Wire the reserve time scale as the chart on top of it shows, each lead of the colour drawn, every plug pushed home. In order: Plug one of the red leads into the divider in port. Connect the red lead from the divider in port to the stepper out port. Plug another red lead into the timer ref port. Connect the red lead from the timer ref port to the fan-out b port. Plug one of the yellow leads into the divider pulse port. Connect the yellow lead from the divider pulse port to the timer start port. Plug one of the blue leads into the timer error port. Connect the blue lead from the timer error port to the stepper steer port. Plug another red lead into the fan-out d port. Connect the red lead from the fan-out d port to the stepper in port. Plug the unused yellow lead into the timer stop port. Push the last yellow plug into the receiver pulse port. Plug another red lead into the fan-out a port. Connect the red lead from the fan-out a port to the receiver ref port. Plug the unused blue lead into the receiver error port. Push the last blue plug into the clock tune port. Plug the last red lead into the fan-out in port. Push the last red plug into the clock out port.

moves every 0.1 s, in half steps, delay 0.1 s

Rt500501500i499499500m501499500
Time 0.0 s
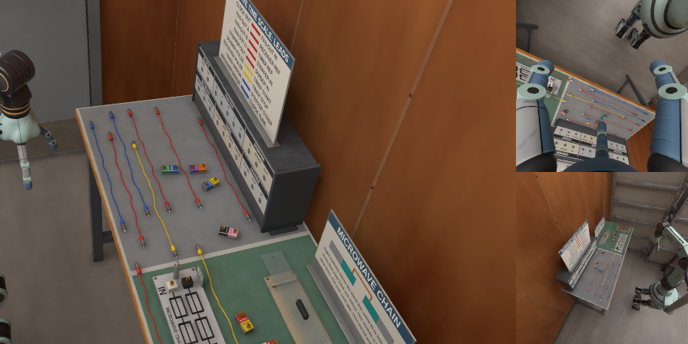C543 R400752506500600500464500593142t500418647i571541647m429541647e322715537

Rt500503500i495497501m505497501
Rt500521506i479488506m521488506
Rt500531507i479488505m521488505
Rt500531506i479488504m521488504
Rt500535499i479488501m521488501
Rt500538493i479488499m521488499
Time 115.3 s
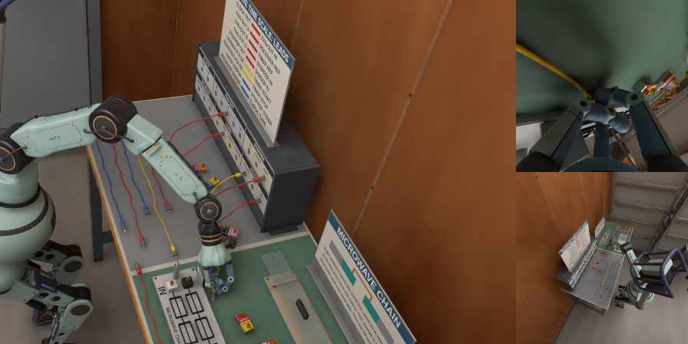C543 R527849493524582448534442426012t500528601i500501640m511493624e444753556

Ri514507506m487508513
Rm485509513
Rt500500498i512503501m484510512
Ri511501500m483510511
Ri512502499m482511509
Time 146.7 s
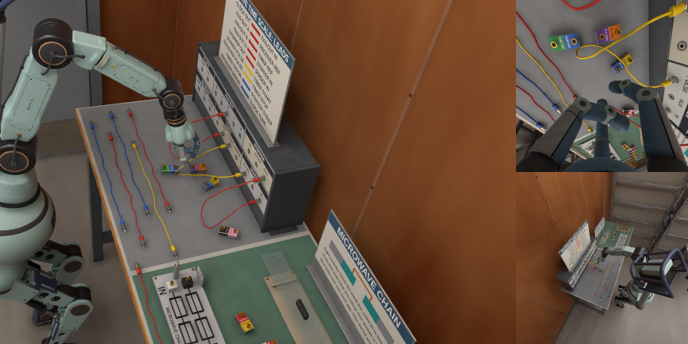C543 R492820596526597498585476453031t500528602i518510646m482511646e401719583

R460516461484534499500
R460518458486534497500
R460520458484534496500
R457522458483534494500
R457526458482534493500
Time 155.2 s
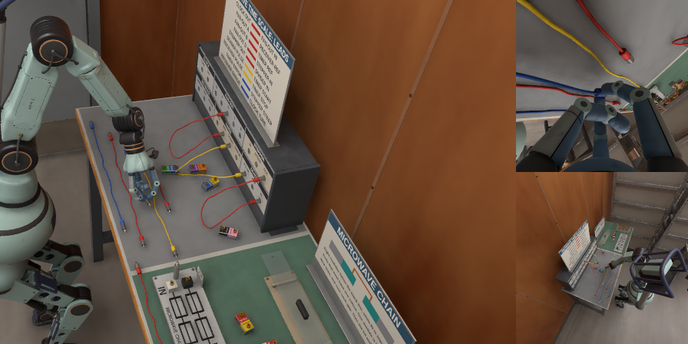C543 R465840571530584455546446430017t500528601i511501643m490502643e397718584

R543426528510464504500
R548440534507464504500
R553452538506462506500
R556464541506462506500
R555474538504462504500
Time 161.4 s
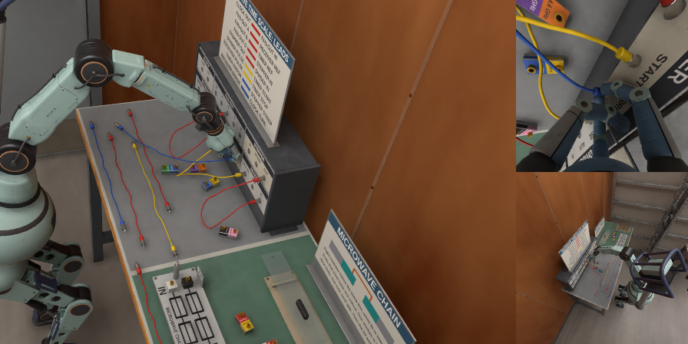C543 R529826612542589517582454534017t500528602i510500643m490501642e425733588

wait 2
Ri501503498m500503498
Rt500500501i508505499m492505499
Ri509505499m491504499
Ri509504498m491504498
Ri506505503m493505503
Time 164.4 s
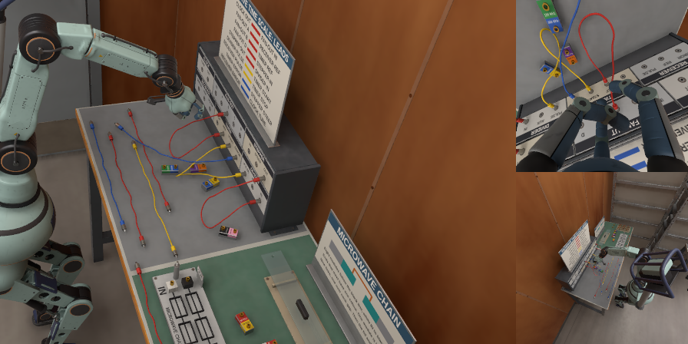C543 R491800627532588534536455582031t500528603i518510647m481510646e392717582

R440498544499462499500
R440502542499462499500
R442504542500462500500
R441506540500460500500
R441510537500460500500
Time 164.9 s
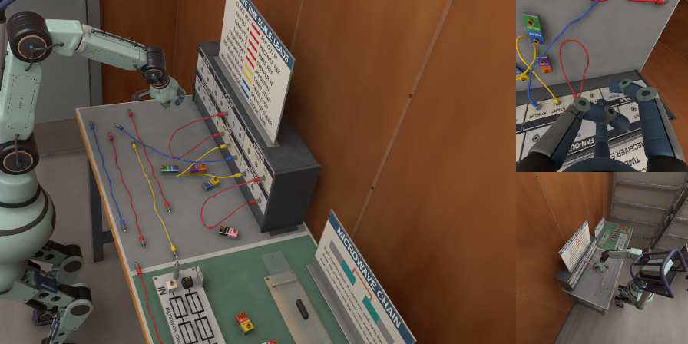C543 R474800639520588542504456590031t500528603i518510647m481510646e387715581

R441514537501462501500
R440518536500462503500
R441524534500460503500
R442530530501462504500
R442538527501462507500
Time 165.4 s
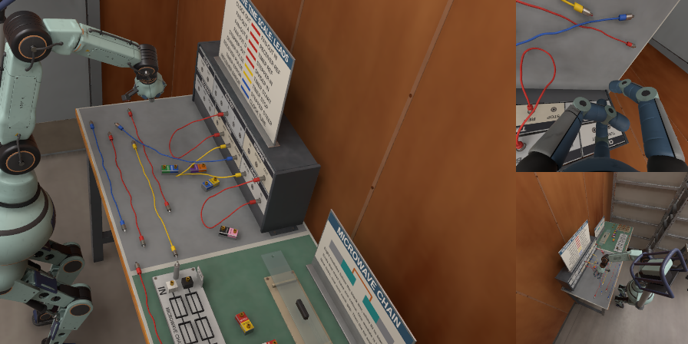C543 R457805650503589546471457585031t500528603i518510647m481510646e386715581

R444546523500462508500
R446554520500462511500
R449560517500464511500
R453566516500464514500
R458574515502464516500
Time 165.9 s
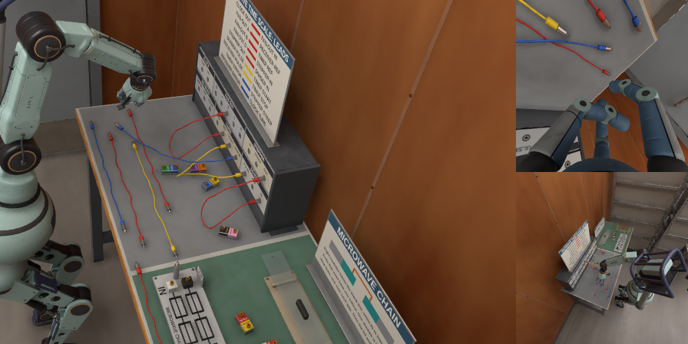C543 R442818656480588543447453570031t500528603i518510647m481510646e394718586

R468582513503466517500
R475586509503470517500
R486574506502480513500
R493556501501488507500
R497528500
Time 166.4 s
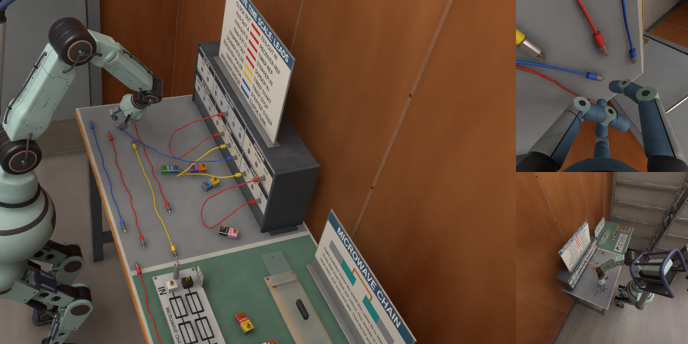C543 R433839659456583536436444552031t500528603i518510647m481510646e410727599

R499508499
R499500499500500500500
R500500500
R501502501
R504514501500504500500
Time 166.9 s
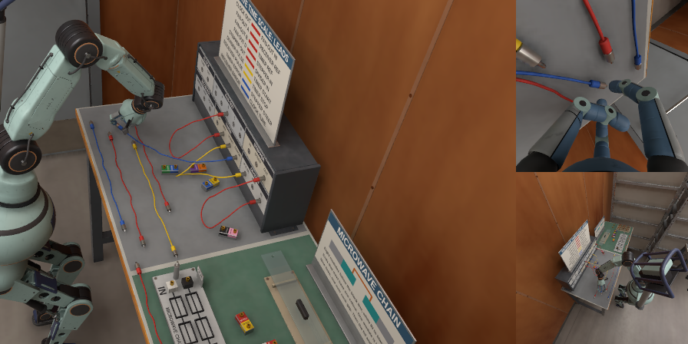C543 R432843659455582535436442550031t500528603i518510647m481510646e413729601

R504526501500506500500
R504528501500506500500
R501524501500506500500
R501518501
R501512501
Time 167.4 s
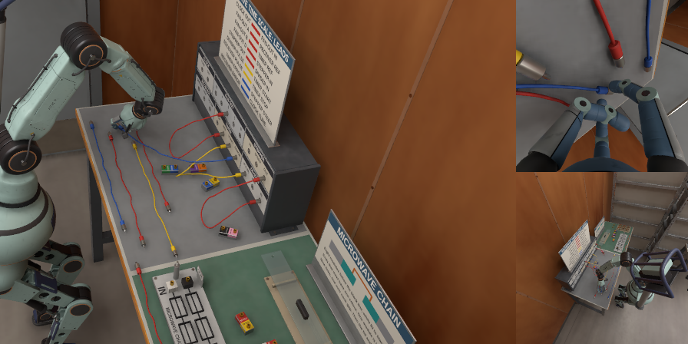C543 R433848659456582537438442553031t500528603i518510647m481510646e416731603

R500508500
hold
R500500500
Ri500501500m501500501
hold
R500502500
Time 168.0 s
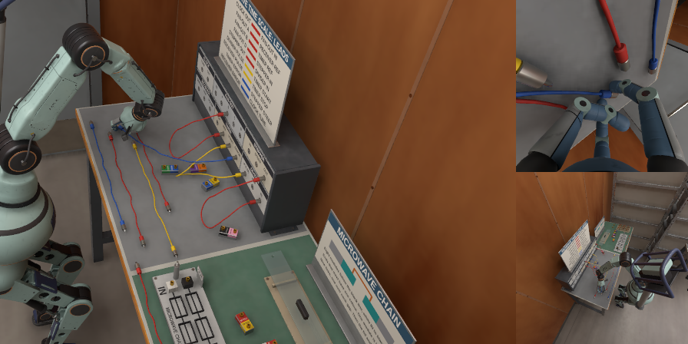C543 R433850660456582538438442554031t500528603i518511647m482511647e417732603

R500504500
Rm500499499
Rm499498499
Rm498497499
Ri500499500
Rm498496499
R500500500i501498500m498495500
R501498499
R501498499m499496501
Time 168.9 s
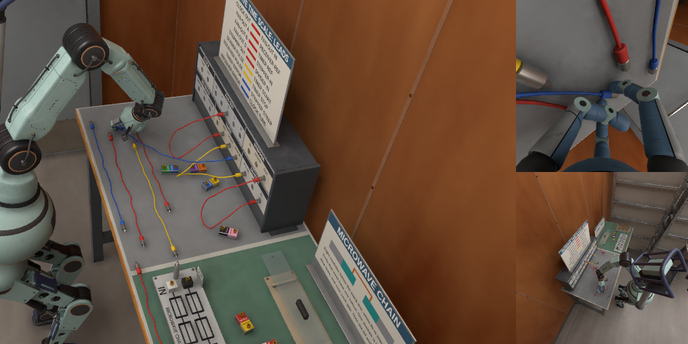C543 R433850660456582538438442554031t500528603i518510647m481510646e417732603

Ri500501500m501498502
R500500500m502500502
Rm503502501
Rm503504500
Rm503505498
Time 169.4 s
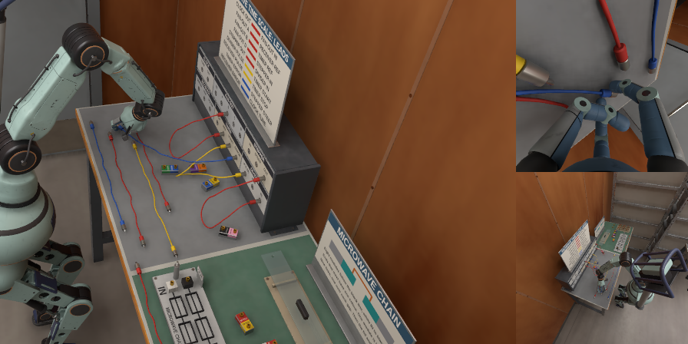C543 R434850659456582538438442554031t500528603i518510647m482509648e416732603

Rm500502498
R500498500m498499499
hold
hold
Rm499499500
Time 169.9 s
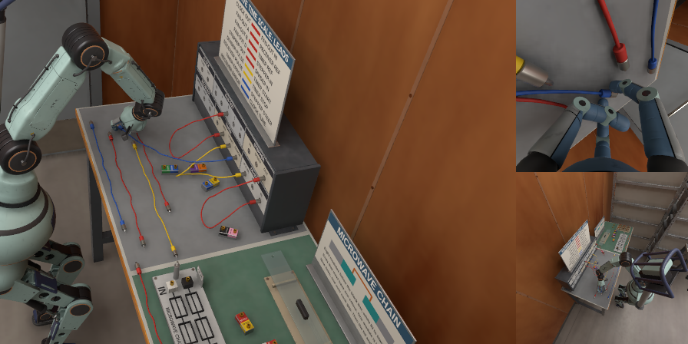C543 R433850659456582538438442554031t500528603i518510647m483511646e416732603

Ri492495500m508494501
Ri482490490m517489490
Ri482490490m518490490
Ri482491489m517490489
Ri481495488m519494488
Ri480497488m520497488
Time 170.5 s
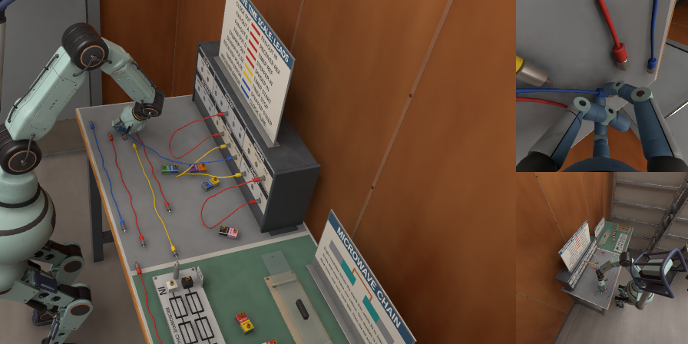C543 R433849659456582538438442554018t500528603i511502643m489502643e416732603

Rt500500499
Rt500500498
hold
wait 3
R501490499
R503476497499502499500
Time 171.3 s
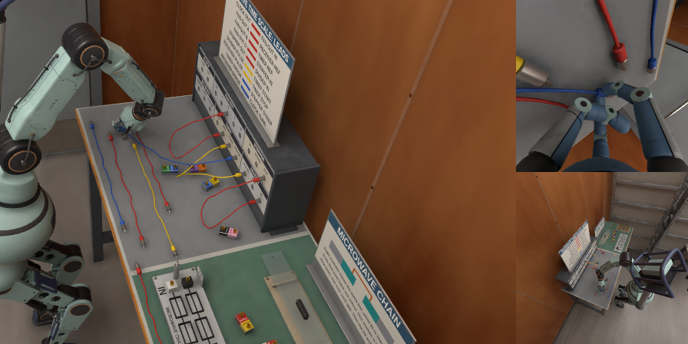C543 R433849659456582538438442554018t500528601i511502643m489501643e416732603

R506458494499508496500
R513442487499516493500
R525432474499524493500
R535428461497530492500
R542434457496534493500
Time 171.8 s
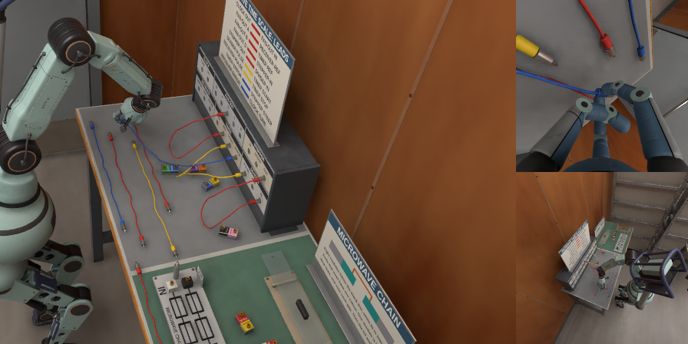C543 R437837656465584541443446561017t500528601i511502643m489501643e408724595

R546444456496536493500
R549454453494536494500
R550458451496536496500
R552462450496536496500
R552466450494536497500
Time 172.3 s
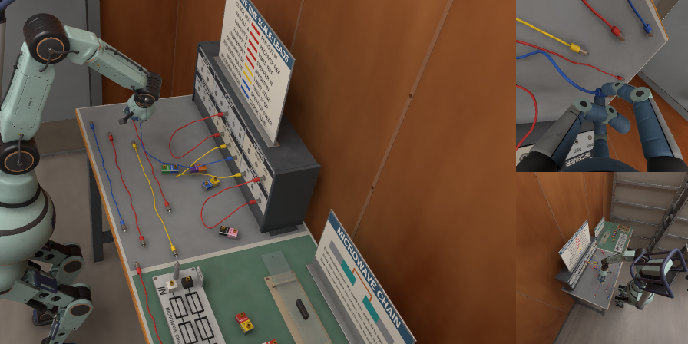C543 R450822644485587547464451579017t500528601i511502643m489501643e395718585

R552470450494536497500
R553472449496536499500
R555474447496536499500
R558476447496536499500
R558478447496536499500
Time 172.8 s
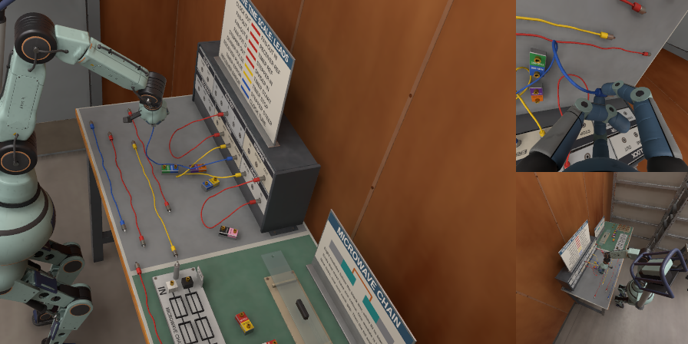C543 R465814629502589546492455589017t500528601i511502643m489501643e390716581

R559478446497538500500
R557480444497538500500
R559480443497538500500
R562480443497538500500
R562482443499536499500
